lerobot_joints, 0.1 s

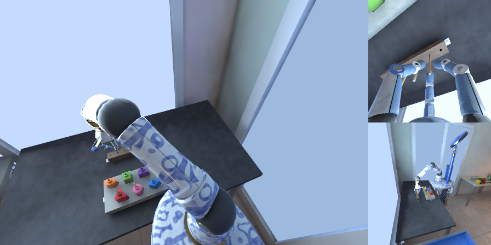R joints -30 50 -7 76 7 54 -3, 567 244 114, 0 0 -100, 91 41 0, 21, tips 0 -19 146, 16 9 146, -16 9 146. Torso joints 580. Base. Camera 10 116 802, 59 -30 -75, -45 -89 0
{"j1.pos": -30.2, "j2.pos": 50.3, "j3.pos": -7.5, "j4.pos": 76.4, "j5.pos": 7.2, "j6.pos": 53.9, "j7.pos": -3.4, "grip.pos": 15, "thumb_x.pos": 0.0, "thumb_y.pos": -18.6, "thumb_z.pos": 146.0, "index_x.pos": 16.0, "index_y.pos": 9.1, "index_z.pos": 146.0, "middle_x.pos": -16.0, "middle_y.pos": 9.3, "middle_z.pos": 146.4, "t1.pos": 580.2, "forward.pos": 0.0, "left.pos": 0.0, "turn_left.pos": 0.0}

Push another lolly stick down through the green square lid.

{"j1.pos": -30.2, "j2.pos": 50.3, "j3.pos": -7.5, "j4.pos": 76.4, "j5.pos": 7.2, "j6.pos": 53.9, "j7.pos": -3.4, "grip.pos": 10, "thumb_x.pos": 0.0, "thumb_y.pos": -14.6, "thumb_z.pos": 146.1, "index_x.pos": 13.0, "index_y.pos": 7.1, "index_z.pos": 146.0, "middle_x.pos": -12.0, "middle_y.pos": 7.3, "middle_z.pos": 146.4, "t1.pos": 580.2, "forward.pos": 0.0, "left.pos": -0.1, "turn_left.pos": 0.0}
